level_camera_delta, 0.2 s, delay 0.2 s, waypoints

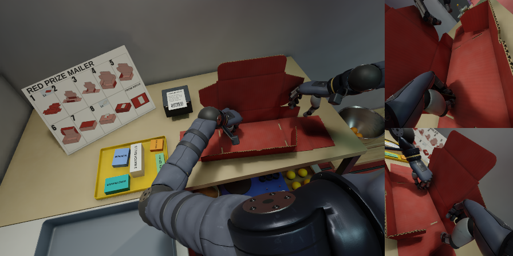R 296 620 589, -15 99 5, -67 -14 73, 35, tips 15 22 124, 21 72 125, 4 72 125, -13 73 121, -28 75 110. L 59 721 600, -8 97 21, -79 7 -61, 0, tips 14 -35 123, 20 -48 125, 4 -48 124, -13 -47 121, -26 -48 109. Base. Camera 739, -10 75 66, 99 13 0

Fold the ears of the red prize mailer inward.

R567519546496526507501t500500500i500501500m500500500r500500500l500500500 L497516501498501500500t502490497i500507497m500501500r501502500l498499501 B500500500
